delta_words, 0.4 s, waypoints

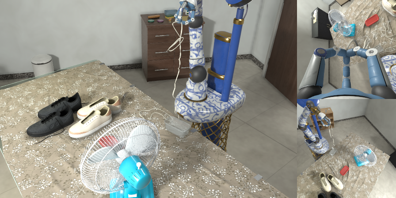R 156 464 1386, -40 68 -61, 30 73 62, 0, tips 0 -8 134, 6 5 134, -7 4 134. Camera 1154, 0 55 83, 100 0 0

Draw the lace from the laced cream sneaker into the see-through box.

R down 1 tipaway 0 close 1t500508494i490493491m510494492
